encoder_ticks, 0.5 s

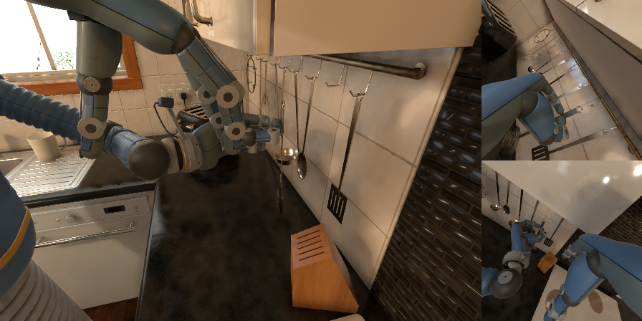R joints 152 40 45 113 -83 -57 64, 651 -238 480, 0 0 -100, 100 0 0, 154, tips 26 -17 196, 37 167 199, 7 168 200, -22 168 194. L joints 59 0 114 79 -33 88 -9, 909 -54 392, 95 -30 1, -30 -95 10, 0, tips 29 -55 176, 33 -89 178, 11 -72 101, -18 -68 90. Torso joints 429. Camera 694 -569 611, 18 86 -48, 97 -22 -2
3773,2501,2557,3334,1108,1402,2771,154,26,-17,196,37,167,199,7,168,200,-22,168,194,2719,2050,3344,2948,1677,3045,1947,0,29,-55,176,33,-89,178,11,-72,101,-18,-68,90,429

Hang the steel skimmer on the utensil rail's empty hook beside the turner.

3775,2503,2557,3335,1109,1401,2770,154,26,-17,196,37,167,199,7,168,200,-22,168,194,2777,2032,3368,2809,1711,2940,1966,0,31,-62,174,34,-84,176,11,-72,102,-18,-68,90,429
